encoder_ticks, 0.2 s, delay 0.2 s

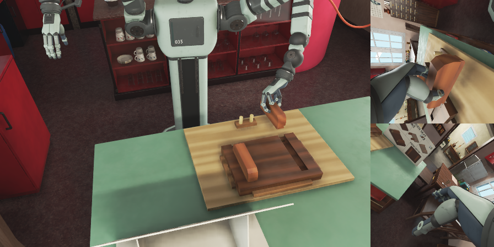R joints 158 -3 -83 105 -76 -28 -13, 370 -441 357, 0 0 -100, 100 0 0, 81, tips 13 -10 103, 18 89 104, 3 90 105, -11 90 102. L joints 159 51 -18 122 -12 -11 -128, 447 312 99, 48 11 -87, -23 97 -1, 27, tips 13 -19 104, 20 -58 105, 6 -58 105, -8 -36 47. Torso joints 668. Base. Camera 1311 -8 798, -76 -2 -65, 2 100 -5
3841,2013,1109,3243,1183,1730,1896,81,13,-10,103,18,89,104,3,90,105,-11,90,102,3853,2624,1838,3436,1912,1920,595,27,13,-19,104,20,-58,105,6,-58,105,-8,-36,47,668,0,0,2048

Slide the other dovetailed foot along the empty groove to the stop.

3842,2013,1108,3243,1182,1730,1895,81,13,-10,103,18,89,104,3,90,105,-11,90,102,3778,2642,1874,3396,1896,1903,555,12,15,-40,97,19,-46,102,5,-48,102,-8,-35,48,668,0,0,2048
